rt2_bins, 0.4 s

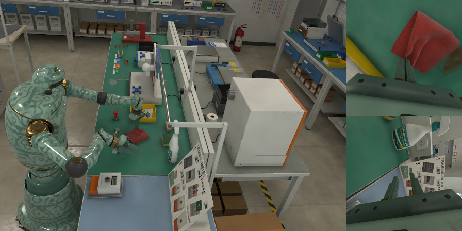R 578 -198 969, 87 0 -50, 50 -2 87, 30. L 595 188 840, 1 0 -100, -69 -72 -1, 2. Base. Camera 538 -1417 2107, 15 80 -58, 99 -12 9

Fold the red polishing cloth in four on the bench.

0 128 128 128 128 128 128 185 135 127 142 124 123 114 255 128 128 128
